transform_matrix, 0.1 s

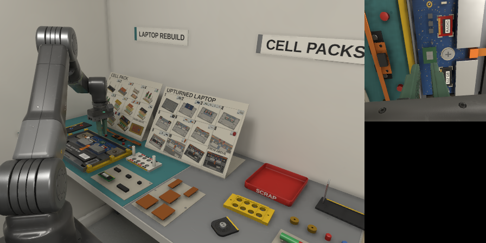R 526 445 57, 0 0 -100, -100 0 0, 16. Base. Camera -111 -556 553, 72 59 -35, 64 -77 3
matrix: 0.002 -1.000 -0.001 0.526 -1.000 -0.002 -0.003 0.445 0.003 0.001 -1.000 0.057; gripper: 0.016
base: 0.000 0.000 0.000

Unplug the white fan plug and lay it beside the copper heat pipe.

matrix: 0.003 -1.000 -0.001 0.505 -1.000 -0.003 0.001 0.487 -0.001 0.001 -1.000 0.057
